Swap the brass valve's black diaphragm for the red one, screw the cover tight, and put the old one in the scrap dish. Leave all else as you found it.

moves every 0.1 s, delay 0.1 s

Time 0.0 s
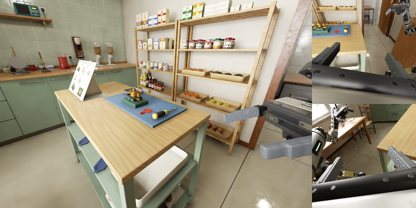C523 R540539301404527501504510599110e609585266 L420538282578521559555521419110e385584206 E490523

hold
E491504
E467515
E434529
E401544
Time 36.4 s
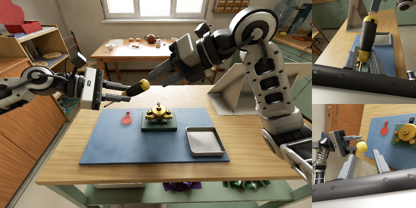C541 R498547326423560521562566541044e581571297 L480562332590533527511542410027e383550262 E494540

R498498500499500502500
R500500500
hold
R499501500
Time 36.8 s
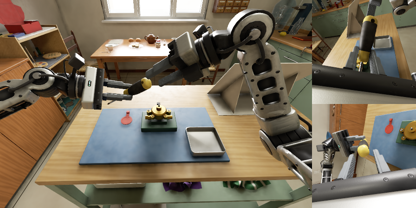C541 R498547326421558521561568541044e581572297 L480561332591531526510545411027e383552262 E494540

R494504501
R488508503
R484510504
R483511504
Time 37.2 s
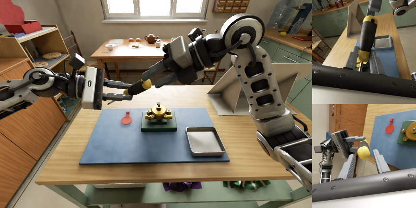C541 R494549327422558521561568541044e579573297 L480561332591531526511545411027e384552262 E494540

R484512504
R484513505
R485511504
R488509504
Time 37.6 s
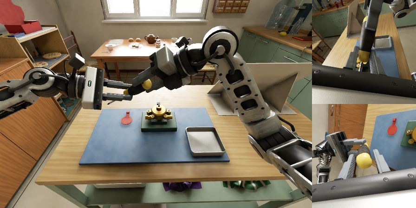C541 R486555329422558521561568541044e574575297 L480561332591531526511545411027e383552262 E494540

R493505502
hold
R500500500
R500500500500500500460
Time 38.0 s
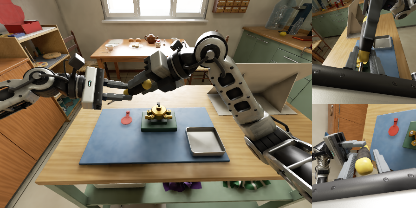C541 R484556330422558521561568541044e573576297 L480561332591531526511545411027e383552262 E494540

R500500500500500500460
R500500500500500500460
R500500500500500500490
R500500500500500500490
R500500500500500500490
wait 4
L500500500500500500521
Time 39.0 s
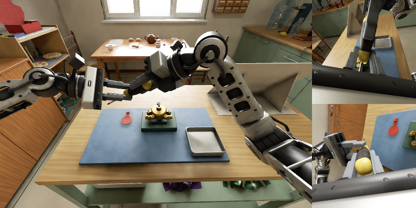C541 R484556330422559521561568541029e573576297 L480561332591531526511545411027e383552262 E494540

hold
hold
hold
L495498498
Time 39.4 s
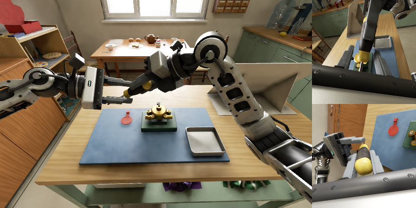C541 R484556330422559521561568541029e573576297 L480561332591531526511545411048e383552262 E494540

L487495496
L476492494499500501500
L465489491498499501500
R501499502496503498500 L463492494494495502500
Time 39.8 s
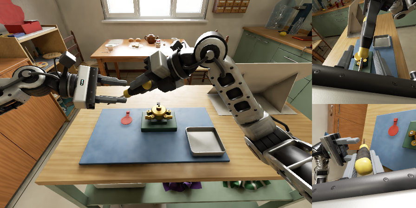C541 R484556330422559521561568541029e573576297 L475559330591532526510544411048e381550259 E494540

R502498506488509495500 L471501502487489505500
R503498511479516492500 L482507509482484507500
R504497516471524488500 L490511512481481508500
R505495518468530485500e483454524 L493513514482479507500
